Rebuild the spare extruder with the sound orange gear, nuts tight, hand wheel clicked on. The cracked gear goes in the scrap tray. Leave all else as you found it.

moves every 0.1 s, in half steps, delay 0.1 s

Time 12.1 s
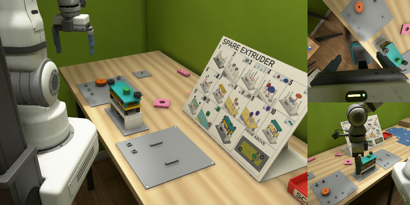C529 R432590505500600499599500484110e426478429

hold
B496500500
B485500500
B473500500
B464500500
B461500500
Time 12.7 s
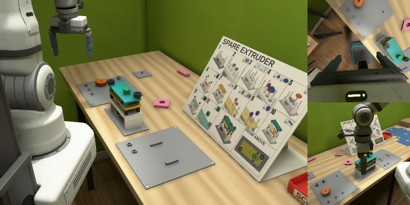C529 R431590497500600499599500484110e425478424

B465500500
B475500500
hold
hold
hold
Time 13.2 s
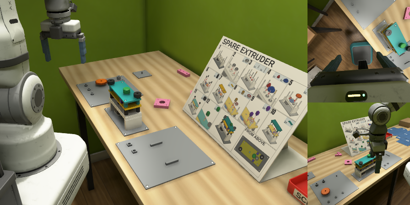C529 R429590484500600500599500484110e423478409

hold
hold
hold
hold
hold
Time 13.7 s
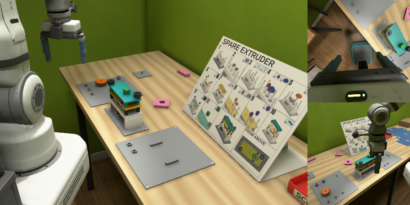C529 R429591485500600499599500484110e423478409

R510490498500496500460
R526482495500490500460
R553484488500482500460
R577494483500476500460
R595500482500472500460
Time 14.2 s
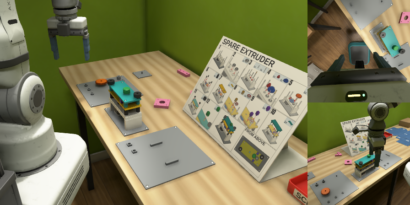C529 R436588483500600499600500493086e423478407

R603500480500468498460
R607500478500468498466
R609502478500468498500
R607512480500468498500
R599524482500468498500
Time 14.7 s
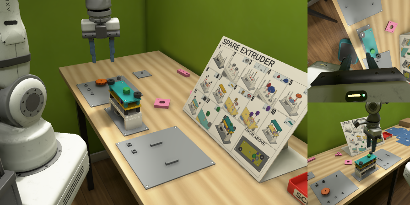C529 R463588478499600500598501521041e427478409

R577546485500470498500
R554564490500474498500
R530564495500478498500
R512550498500484498500
R502528498
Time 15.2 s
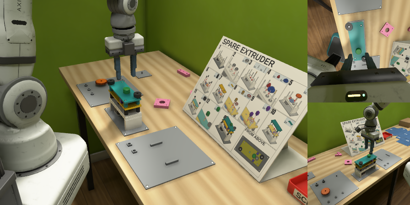C529 R478601475499600500590500543038e436480418

hold
hold
hold
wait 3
R500512500
R498524498
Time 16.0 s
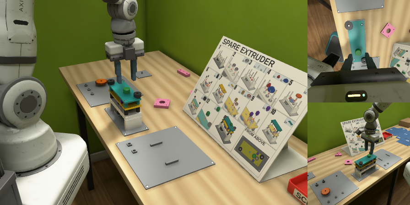C529 R478603475500600500589500545038e437481420

R498532498498498500500
R498530498
R500528500500500500500
R500526500
R500516500
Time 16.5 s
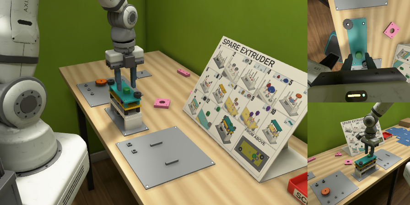C529 R478611474500600500589500546038e441482425

hold
hold
R500500498500500500462
hold
hold
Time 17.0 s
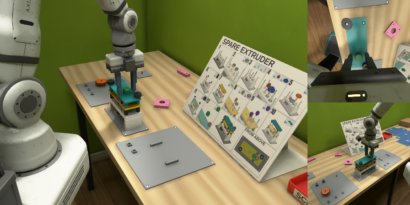C529 R478613474500600500589500545038e442483426

hold
hold
hold
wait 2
R500486500
R500472500
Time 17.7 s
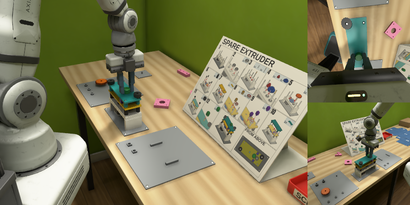C529 R478613474500600500589500545023e442483426

R498464500
R502466498
R516472495
R537478485
R563488472
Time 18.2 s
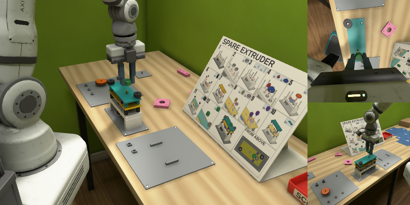C529 R480605473500600500589500545023e438481421

R586496461
R600502454
R604506452
R596524456
R583546463
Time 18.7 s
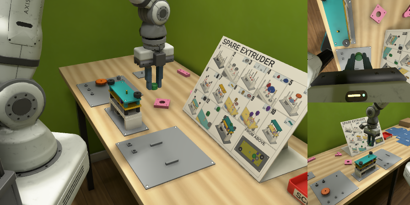C529 R503604463499600500589500545023e447483420

R557570476
R531586487
R510592496
R504592498
R500586500
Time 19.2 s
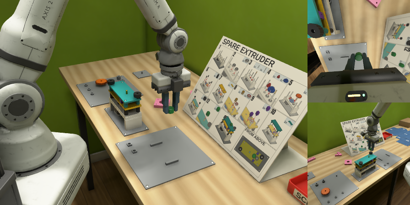C529 R513624458500600500589500545023e464491427

R500576500
R498560500
R500544500
R500522500
R500508500
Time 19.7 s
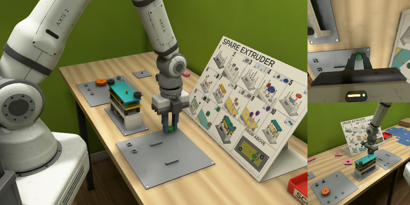C529 R513641458500600500589500545023e475500434

R500502500
hold
R500500500
hold
hold
hold
R500500500500500500515
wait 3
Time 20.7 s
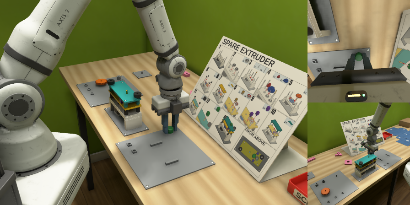C529 R513641458500600500589500545027e476500434

R500498500
R500482500
R500460500
R500440498500512500500
R500430498500526500500
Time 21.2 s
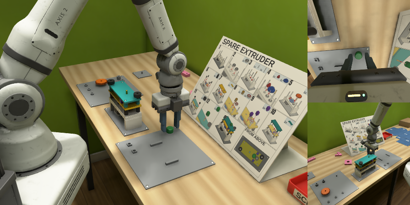C529 R513637458500600500589500545038e473498433

R500426500500536500500
R498426502500538500500
R492426504500538500500
R484430505500538500500
R470438511500538500500
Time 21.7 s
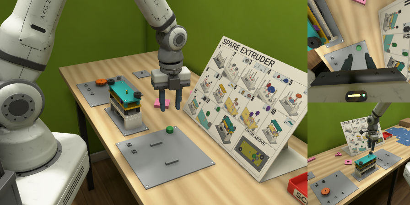C529 R512618458500600500598500518038e461489425

R455450516500538502500
R441466520500538502500
R435482524500538500500
R431494525500538500500
R431498525500538502500
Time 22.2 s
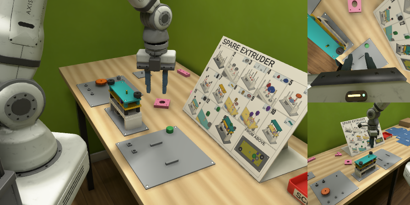C529 R500607463501600500599499483038e448483421

R441508520500534502500
R455518516502530500500
R476530511502520500500
R490534504
R498526500500502502500
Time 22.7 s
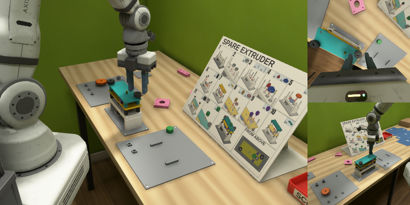C529 R487610468501600500590499456038e444482422

hold
hold
R500498500500500500462
hold
hold
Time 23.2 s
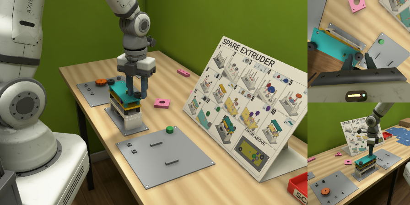C529 R487613468500600500590500455038e446483424

hold
R500500500
hold
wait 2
R500500500500458500500
R500500500500416500500
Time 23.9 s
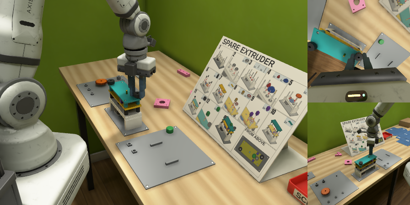C529 R487613468500600500590500456024e446483424

R500500500500396500500
R500500500500394498500
R500500500500394498500
R500500500500396498500
R500500500500396498500
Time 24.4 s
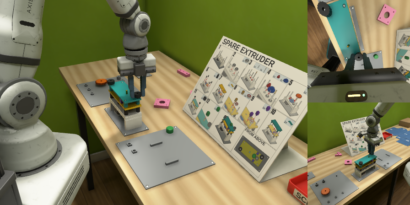C529 R487613468500600500592500538024e446483424

R500500500500394498500
R500500500500394498500
R500500500500396498500
R500500500500396498500
R500500500500394498500
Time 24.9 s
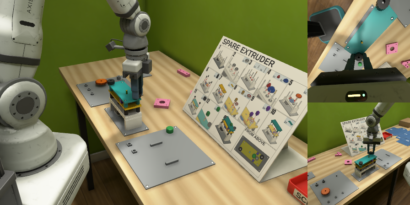C529 R487613468500600500523500597024e446483424

R500500500500394500500
R500500500500402500500
R500500500500438500500
R500500500500476500500
hold
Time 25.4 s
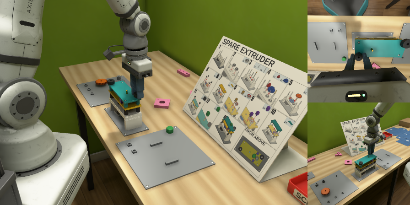C529 R487613468500600500444500583024e446483424

hold
R500500500500500500510
R500500500500500500508
hold
hold
R500500500500508500500
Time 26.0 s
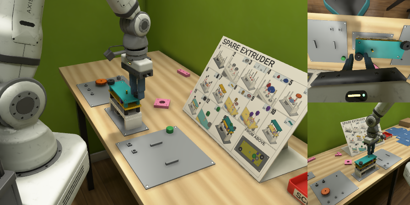C529 R487613468500600500443500582032e446483424

R500500500500546500500
R500500500500588500500
R500500500500612500500
R500500500500616500500
R500500500500616500500
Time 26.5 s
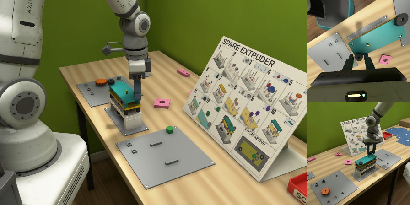C529 R487613468500600500502500600032e446483424

R500498500500616500500
R500498500500616500500
R500500500502616500500
R500500500502616500500
R500500498500616502500
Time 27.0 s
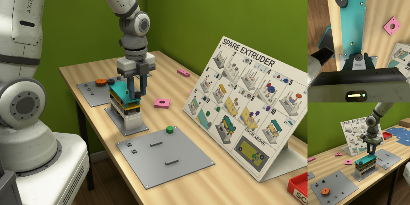C529 R487613468500600500587500549032e446483424

R500500500500616502500
R500500500500616500500
R500500500500616500500
R500500500500616500500
R500500500502616500500
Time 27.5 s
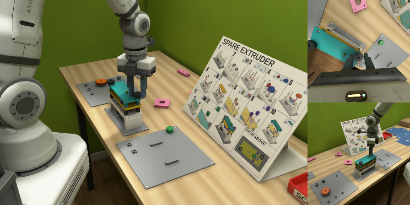C529 R487613468500600500586500449032e446483425

R500498500502616500500
R500498498500616500500
R500500500500616502500
R500500500500616502500
R500500500502618500500
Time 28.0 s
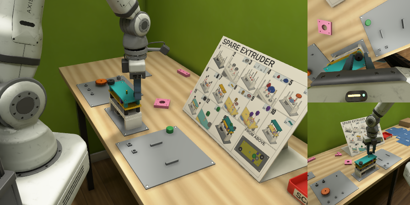C529 R487613468500600500499500400032e446483424

R500500500500616500500
R500500500500616500500
R500500500500616500500
R500500500502616500500
R500500500502616500500
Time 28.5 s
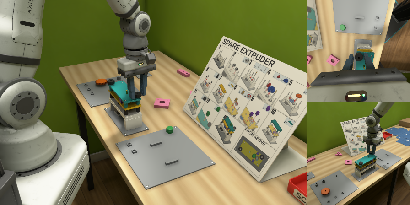C529 R487613468500600500413500450032e446483425

R500500500500616500500
R500498500500616500500
R500498500500608500500
R500500500500570500500
R500500500500528500500
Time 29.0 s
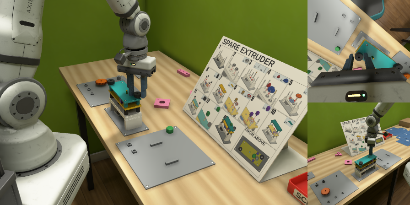C529 R487613468500600500411500546032e446483424

hold
R500500500500500500487
hold
R500500500
hold
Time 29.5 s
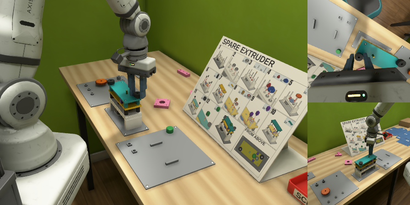C529 R487613468500600500414500550026e446483425

hold
hold
R500498498500492500494
R500498498500454500500
R500498498500412500500
R500498498500388500500
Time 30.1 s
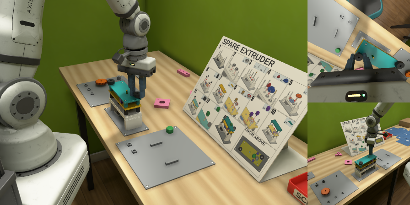C529 R487613468500600500408500539025e446483424

R500498498500382500500
R500498498500382500500
R500498498500382500500
R500498498500382498500
R500498498500382498500
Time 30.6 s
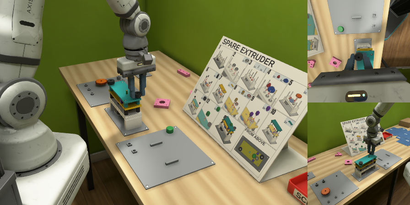C529 R487613468500600500419500442025e446483424

R502498500498382498500
R502498500498382498500
R502498500500384500500
R502498500500384500500
R502498500500384500500
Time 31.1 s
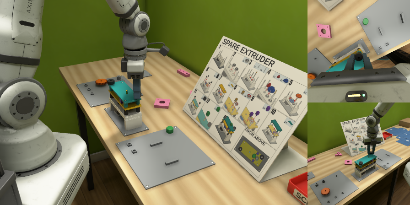C529 R487613468500600500510500400025e446483424

R502498500500382498500
R502498500500382498500
R502498500500384498500
R502498500500384498500
R500498500500384498500
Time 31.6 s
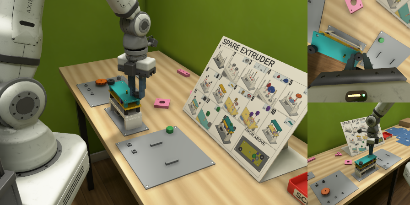C529 R487613468499600500591501459025e446483424

R500498500500384498500
R500498500498384498500
R500498500500384498500
R500498500500384498500
R500498500500384498500
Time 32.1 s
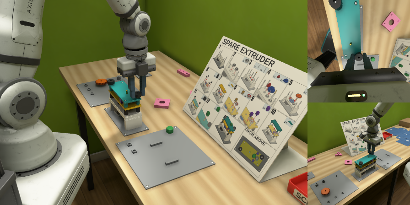C529 R487613468500600500582501558025e446483424

R500498500500382498500
R500498500500384500500
R500498500500384500500
R500498500500384500500
R500498500500390500500
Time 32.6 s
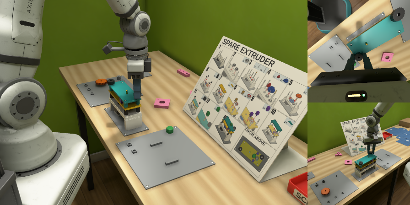C529 R487613468500600500491500600025e446483424

R500500500500430500500
R500500500500472500500
hold
hold
R500500500500500500510
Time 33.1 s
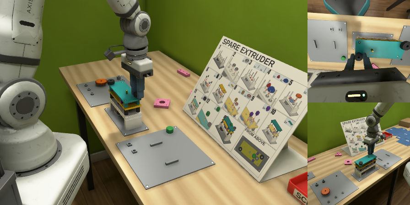C529 R487613468500600500442500582025e446483424

R500500500500500500508
hold
hold
R500498500500508500500
R500498500500548500500
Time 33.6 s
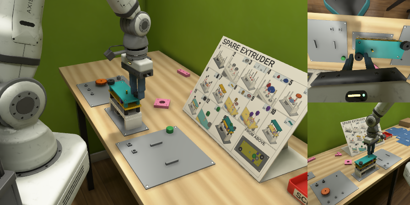C529 R487613468500600500442500582033e446483424

R500500500500590500500
R500500500500612500500
R500500500500616500500
R500500498500616500500
R500500498500616500500
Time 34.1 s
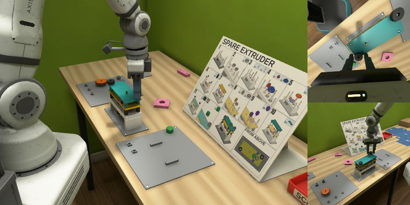C529 R487613468500600500512500599033e446483424

R500500500500616500500
R500498500500616500500
R500500500500616500500
R500500500502616500500
R500500500502616500500
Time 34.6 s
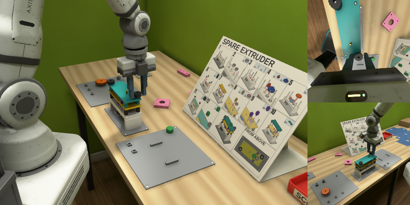C529 R487613468500600500592500539033e446483424

R500498500500616500500
R500500500500616502500
R500500500500616502500
R500500500502616500500
R500500500500616500500
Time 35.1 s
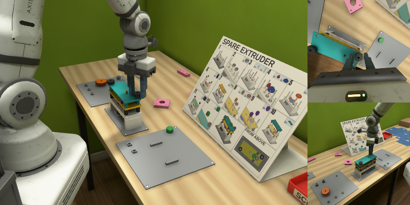C529 R487613468500600500580500440033e446483424

R498500500500616500500
R500500500500616500500
R500498500502616500500
R500498500502616500500
R500500500502616500500
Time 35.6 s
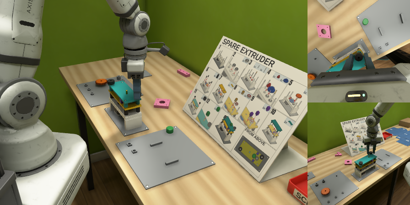C529 R487613468500600500489500401033e445483424

R500500500500616500500
R500500500500616502500
R500500500500616502500
R500500500502616500500
R500500500500616500500
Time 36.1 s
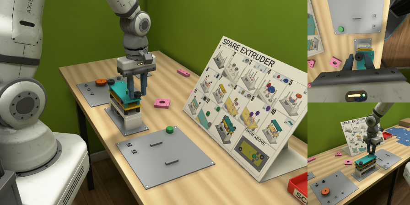C529 R487613468500600500408499460033e446483424

R500500500500616500500
R500500500500610500500
R500498500500570500500
R500498500500528500500
R500500500
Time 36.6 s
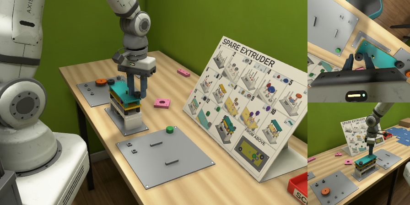C529 R487613468500600500413500548033e446483424

R500500500500500500487
hold
hold
R500500500
hold
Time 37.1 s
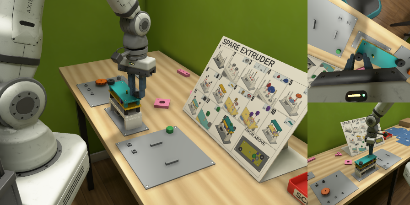C529 R487613468500600500414500551025e446483424

hold
R500500500500492498494
R500500500500452498500
R500500500500410500500
R500500500500390500500
R500500500500386500500
